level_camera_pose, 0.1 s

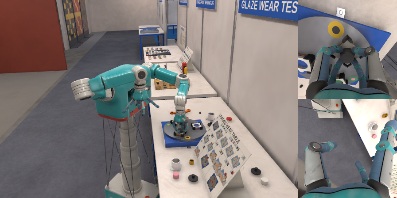R -65 565 1191, 0 100 0, 27 0 -96, 65, tips 0 -39 120, 95 0 110, 0 39 120, -95 0 110. L 174 816 1401, 0 100 0, -47 0 -88, 33, tips 0 23 123, 24 0 123, 0 -24 123, -23 0 122. Base. Camera 897, -2 38 92, 100 4 0
R484641548500600500527500404065t500500500i500500500m500500500r500500500 L544704600500600500453500412033t500500500i500500500m500500500r500500500 B500500500

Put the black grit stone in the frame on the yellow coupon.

Ri501500499r498500498 L543704600500600500453500412046t500507500i504500500m500493500r494500500
